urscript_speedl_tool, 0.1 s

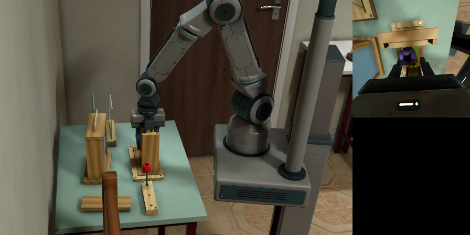R -57 901 1373, -1 100 1, 98 1 18, 48. Camera 993, 2 50 86, 100 -5 0

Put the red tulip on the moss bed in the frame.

speedl(in_tool([0.002, -0.001, -0.139, 0.00, 0.00, 0.00]), a=5)
rq_move(139)
